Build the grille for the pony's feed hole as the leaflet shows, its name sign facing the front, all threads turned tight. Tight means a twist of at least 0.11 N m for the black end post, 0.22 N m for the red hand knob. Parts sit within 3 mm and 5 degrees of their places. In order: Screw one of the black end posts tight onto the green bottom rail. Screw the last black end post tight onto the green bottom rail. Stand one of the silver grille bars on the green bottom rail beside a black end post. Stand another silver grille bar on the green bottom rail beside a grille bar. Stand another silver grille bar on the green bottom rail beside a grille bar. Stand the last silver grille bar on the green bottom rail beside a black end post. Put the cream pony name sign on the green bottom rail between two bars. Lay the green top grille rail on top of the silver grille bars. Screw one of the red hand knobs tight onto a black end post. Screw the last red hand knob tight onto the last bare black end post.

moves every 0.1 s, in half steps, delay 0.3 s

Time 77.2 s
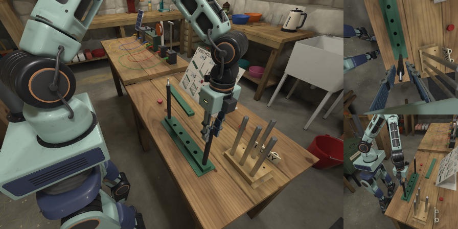C540 R535598346500600500568500573034e473474377

R500500500500396500500e503482466
R500498500500394500500
R500500500500396502500
R500500500500394502500
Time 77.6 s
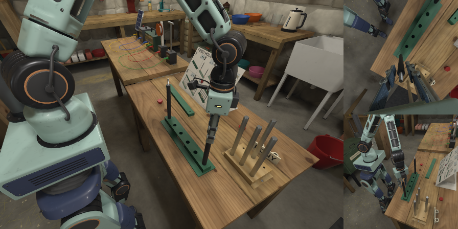C540 R535598345500600500505500600034e474469368

R500500500500394500500
R498500500500392500500e503488466
R500500500500394500500
R500500500502392500500
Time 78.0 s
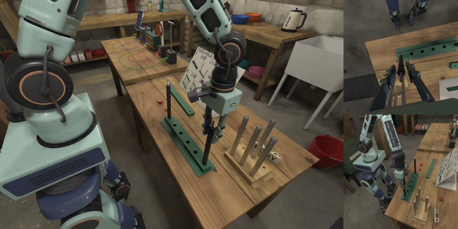C540 R535598345500600500432500573034e475465359

R500500500502396500500
R500500500500394500500e504494472
R500500502500394500500
R500500500500394500500
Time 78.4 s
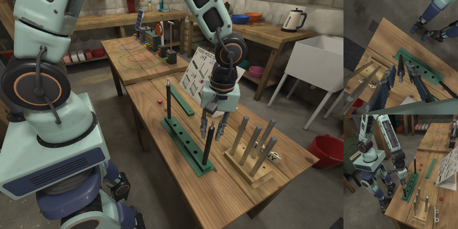C540 R535598345500600500400500503034e475463352

R500500498500394500500
R500500500500394500500
R500500500500398500500
R498500500500422502500
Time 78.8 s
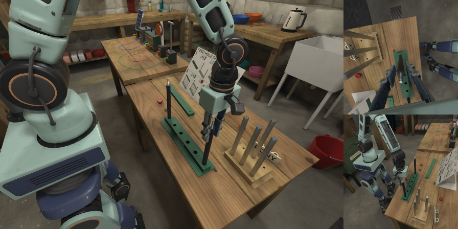C540 R535598345500600500429500430034e476462345

R500500500502448502500e504500472
R500500502502474500500
hold
R500500500500500500500
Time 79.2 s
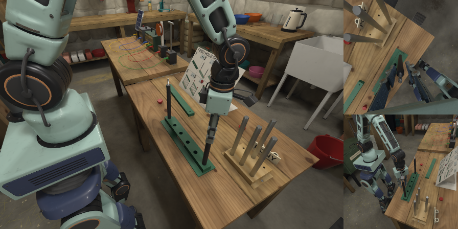C540 R535598346500600500480500402034e477462339

R500500500500500500466
hold
hold
hold
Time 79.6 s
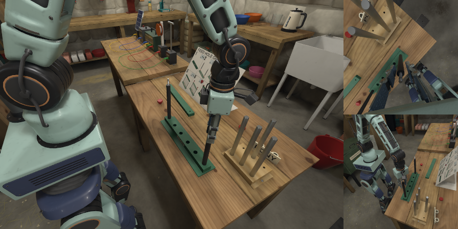C540 R535598345500600500484500401034e477462338

hold
hold
R500500498498508500500
R500500498498546500500
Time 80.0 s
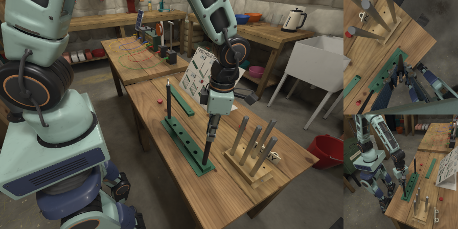C540 R534598346500600500484500401019e477462338

R500500498498588500500
R500500498498606500500
R500500498498610500500
R500500498498610500500
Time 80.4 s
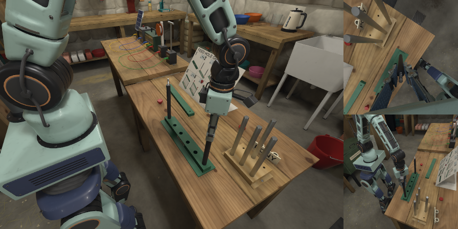C540 R534598346500600500444500417019e477462341

R500500498498610500500
R500500498498612500500
R500498498500612500500e497506538
R500498498500612500500
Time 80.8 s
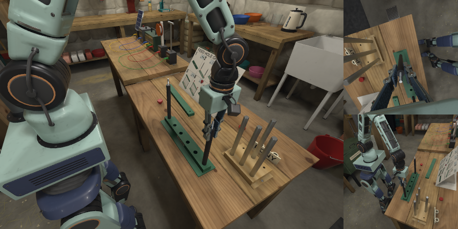C540 R534598346500600500403500476019e476462347

R500498498498610500500
R500498498498612502500
R500498498498612502500
R500498498498610500500
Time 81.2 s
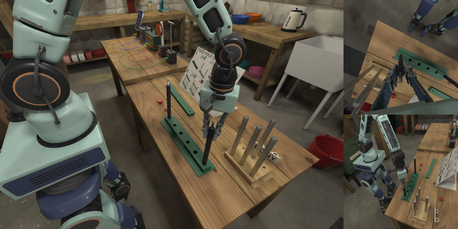C540 R535598346500600500423500564019e475464354

R500498498498612500500e494514544
R500498498498610500500
R500498498498608500500
R500498498498610500500e492520545
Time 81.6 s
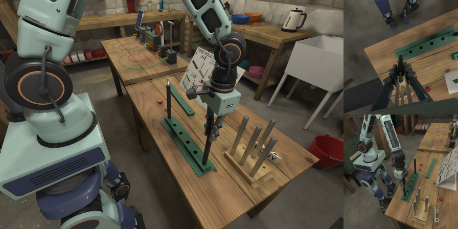C540 R535598346500600500486499599019e475466362

R500498498498610500500
R500498498498612500500
R500496498498610500500e493526550
R500496500498612500500
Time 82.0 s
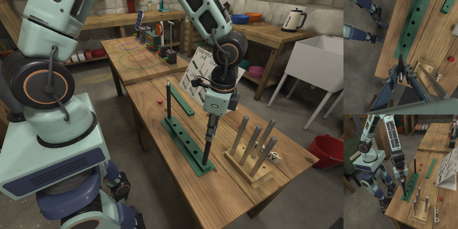C540 R535598346500600501563500578019e474471371

R500496500498610500500
R500496498498610500500
R502496498498610500500e496536544
R502496498498608500500
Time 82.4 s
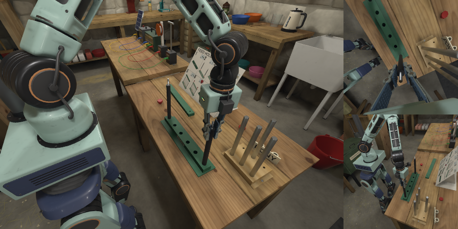C540 R534599346500600501600500506019e473476380

R502496498498610500500
R502496498500610500500e497536536
R502496498500612500500
R502496500498610500500
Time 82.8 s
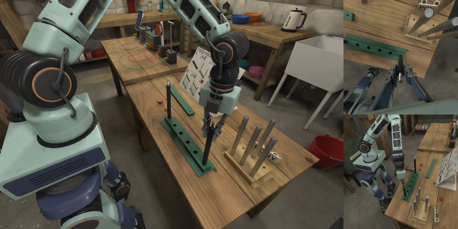C540 R534599346499600500572501431019e472484388

R502496498498604500500
R500496498498580498500e497528524
R500496498498548498500
R498496500500526500500
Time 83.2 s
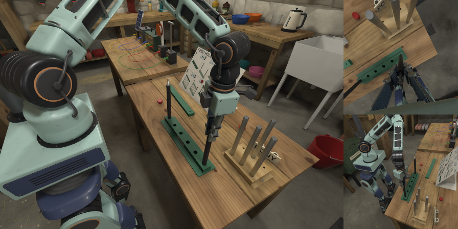C540 R535599346500600500492500400020e472492395

R498496500500516500500
R498496500500510502500
R498496500500508500500
hold
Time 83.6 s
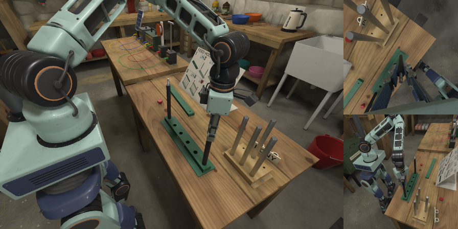C540 R535598346500600500474500404019e472494397

R498496500500502500500
hold
hold
R500496500500500500521
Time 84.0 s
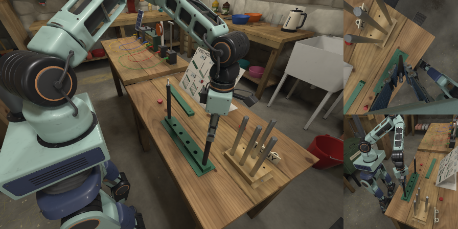C540 R535598346500600500471500404019e472494397

hold
hold
hold
hold
hold
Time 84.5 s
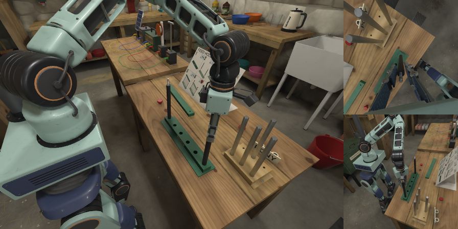C540 R535598345500600500471500404039e472494397

R498488500
R498466500
R500440500
R500416500e475470493
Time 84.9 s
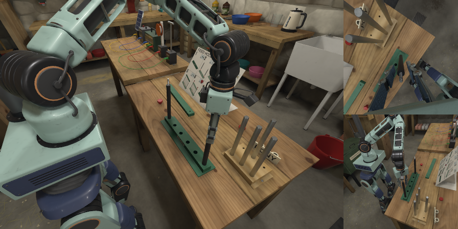C540 R535597345500600500471500404040e471494397

R502418500500492502505
R506434503500478502500
R513452506500456502500
R519458509500430500500
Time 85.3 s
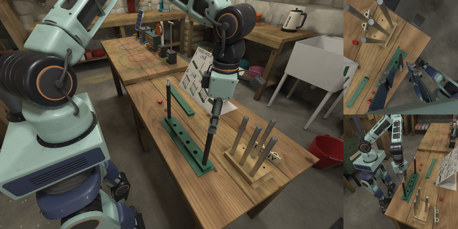C540 R535581346500600500474500403040e466487395

R523464509500416500500
R527466510500412500500e503466464
R533472510500410500500e509474465
R536480515500410500500e515478466
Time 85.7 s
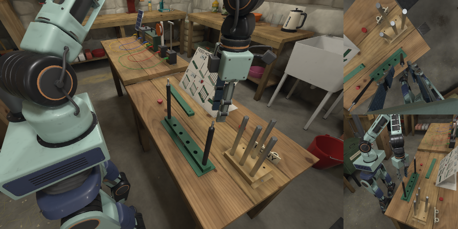C540 R539571347500600500528500404045e464479390

R538486515500410500500e519482466
R540488516502410500500e523486467
R541494514502412500500
R543500514500412500500
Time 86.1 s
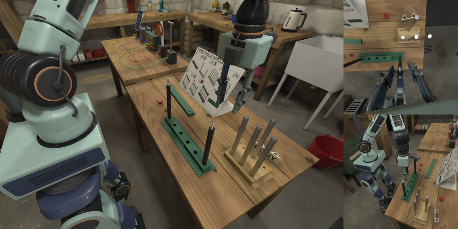C540 R546567350500600500577500436045e467474382

R543508514500410500500
R541514514500410500500
R539518511502410498500e529508480
R535524511502410498500
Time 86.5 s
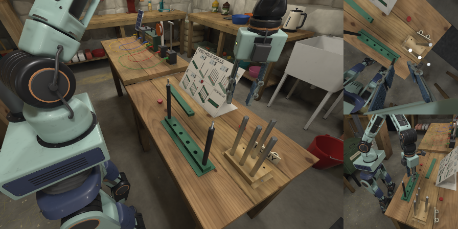C540 R555567353499600500600501498045e474474376

R531530510500410500500
R527534510500410500500
R523536507502416498500
R518532504502428498500
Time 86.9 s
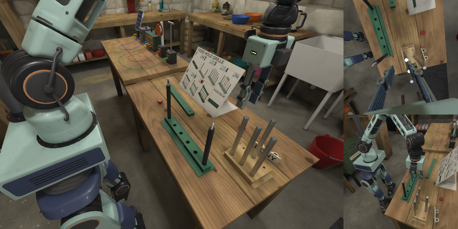C540 R564573356499600500573501568045e481476371

R512522504500448500500
R508512503500470500500
hold
R500500498500496498500
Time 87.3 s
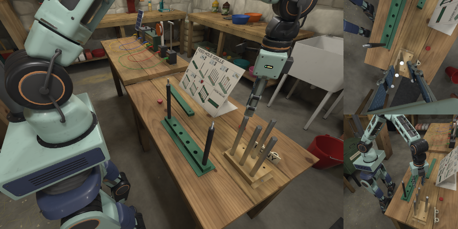C540 R567578357499600500537500593045e485478368

hold
hold
hold
hold
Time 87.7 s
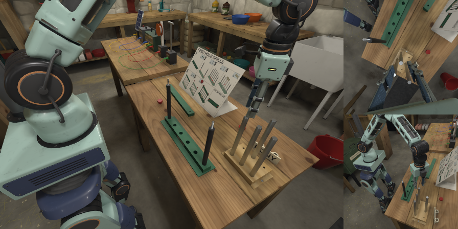C540 R567579357500600500531500595045e486477367

R500520500
R498542502e512520514
R498562502
R497566504
R500556502
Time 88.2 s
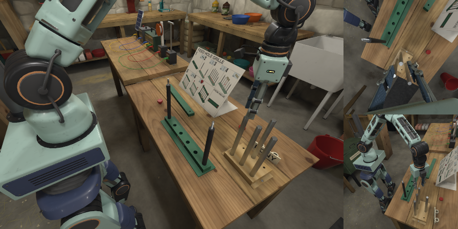C540 R567583357500600500531500595045e487479368

R500540500
R500520500
hold
hold
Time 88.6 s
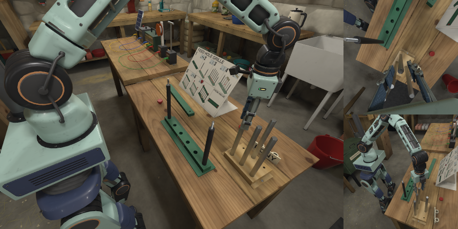C540 R567595358500600500531500595045e490484370

R500500500500500500460
R500500500500500500460
R500500500500500500460
R500500500500500500465
hold
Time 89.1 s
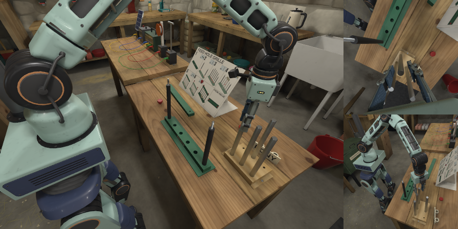C540 R567596358500600500531500595041e490484370

hold
hold
hold
R500478500
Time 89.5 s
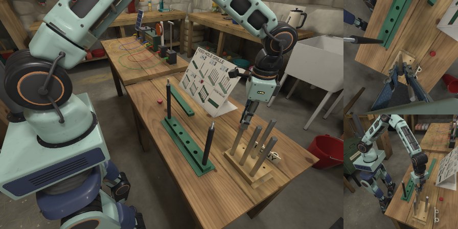C540 R567596358500600500531500595017e490484370

R498456502
R493438505500498500500
R487434510500496500500
R468442526500492500500
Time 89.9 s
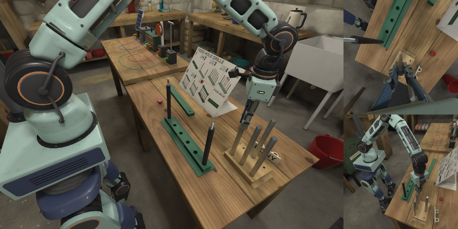C540 R567593358500600500531500595017e489482370

R446452543500488502500
R432466555500484502500
R427478561500484500500e434462513
R423490564500484500500e434466513
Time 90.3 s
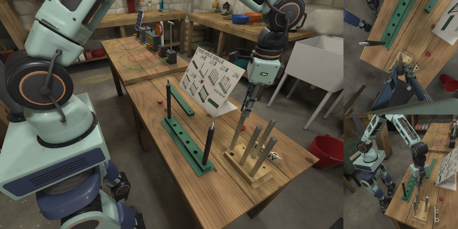C540 R561581362500600500527500596017e479474370

R420496566500482502500e438472508
R421504564500482502500e447476505
R422510566502484502500e449480503
R425514565500484502500
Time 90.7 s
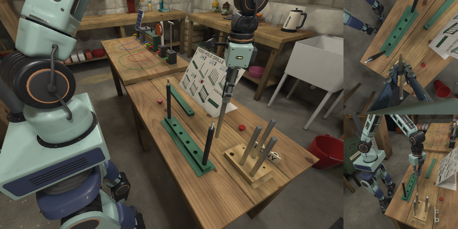C540 R545576375501600500515500599017e465466372

R422516566500482502500
R425518565500482500500
R429518561502484500500
R438518554502486502500
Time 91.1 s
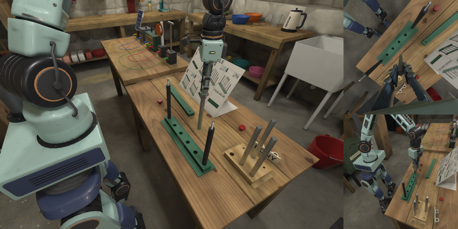C540 R528579389500600499502501600017e454462373

R452514544500490502500
R470508526500494500500
R486502512
hold
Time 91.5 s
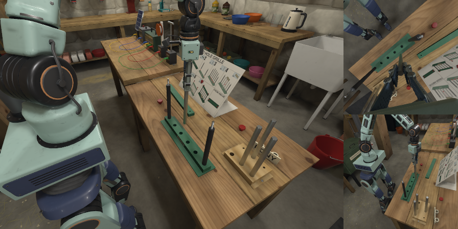C540 R514583402500600500490500600017e448461374

R500500500
hold
hold
R500498500
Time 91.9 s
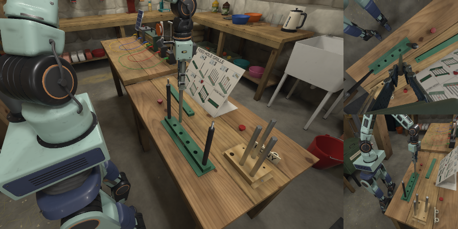C540 R511584404500600500488500599017e447461374

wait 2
R488504498
R478508499
R472508498500498500500
R474508497
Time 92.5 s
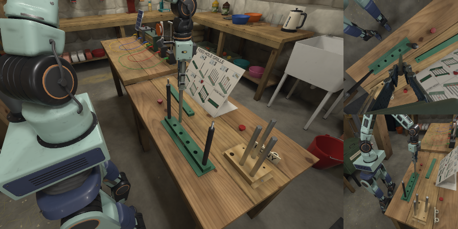C540 R511584404500600500489500599017e447461374

R482512498500500502500
R488514498
R494514499
R498514500
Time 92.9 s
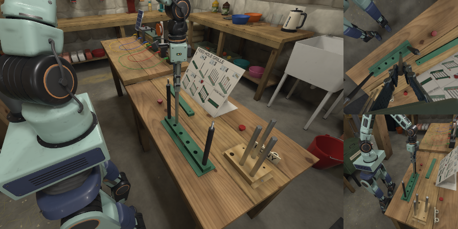C540 R505586404500600500488500599017e445460373

R500514500
R500514500
hold
hold
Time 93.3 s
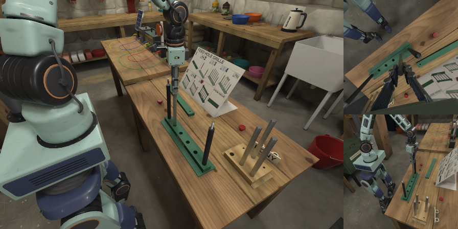C540 R504589403500600500488500599017e446461374

hold
R500514500e500508514
R500528500
R500526500
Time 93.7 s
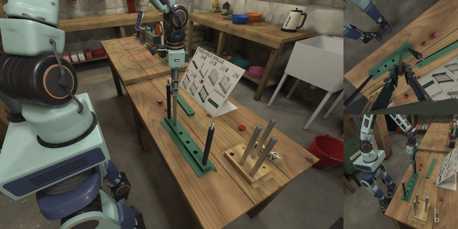C540 R504591404500600500488500599017e446461375

R500514500500500500519
hold
hold
hold
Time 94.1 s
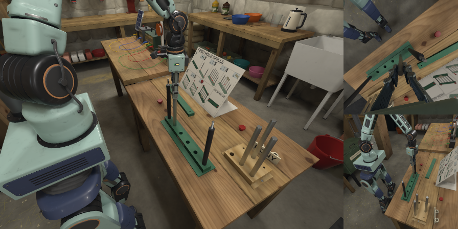C540 R504595404500600500488500599017e447464378

R500496500
R500478500
R500454500
R500434498
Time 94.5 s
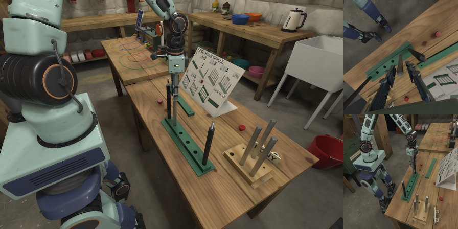C540 R504596404500600500488500599036e447464378

R504422497500502500509
R520424485500504500500
R537436469500508500500
R555446453500512500500
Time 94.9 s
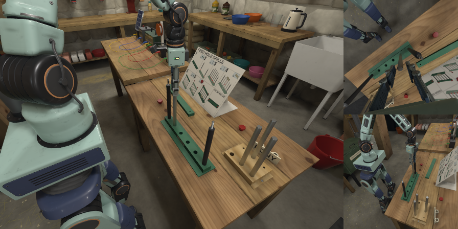C540 R504585403500600500488500599036e443458370

R566454444498512502500
R575464437498514502500
R577474436500514500500e533508507
R580482432500514498500e539514509
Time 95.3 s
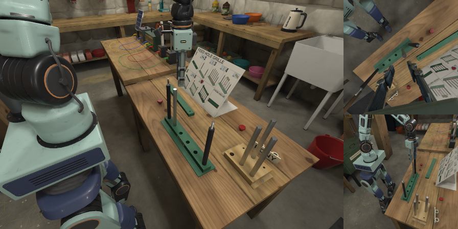C540 R515570394500600500496500600045e445456364

R580488432500512498500e545518510
R580494432500512500500e555522509
R582500432498514500500
R582506430498514498500
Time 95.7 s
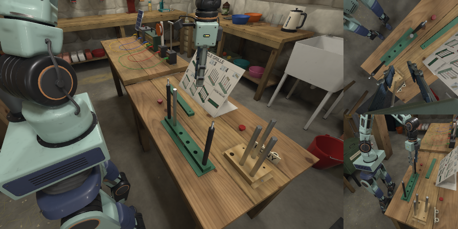C540 R530565381500600500505500600045e454459366

R580510430500514498500
R578514432500514498500
R578522432500512500500
R575532437498512498500
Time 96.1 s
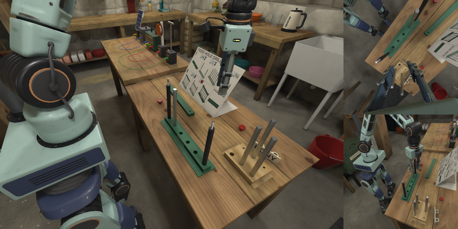C540 R548566367499600500515500599045e468465367

R571540439498514498500
R557542451500512498500e558546492
R543540463500508498500
R525528479500504498500
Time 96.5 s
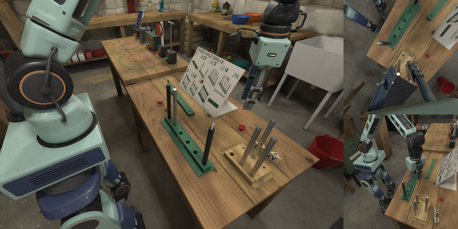C540 R565571352499600500525500597045e485475364

R511512491500502498500
hold
R500500500
hold
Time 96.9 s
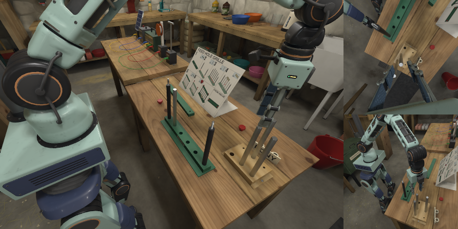C540 R573579345499600500530500595045e492481363

R500500500
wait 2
R500520500
R500542500
R500562500
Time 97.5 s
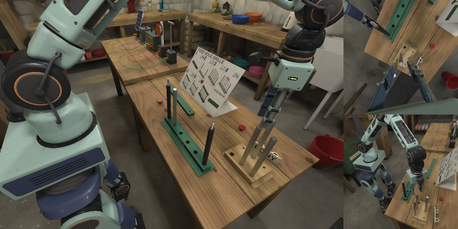C540 R573579345500600500530500595045e492481363

R502568500
R500556500
R500540502
R500520500
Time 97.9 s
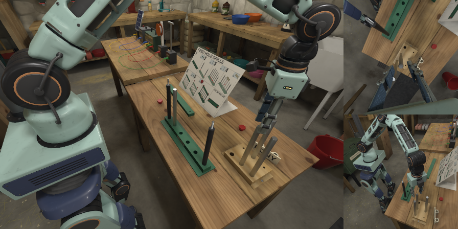C540 R573589345500600500530500595045e495486364

R500506500
hold
R500498500500500500460
R500500500500500500460
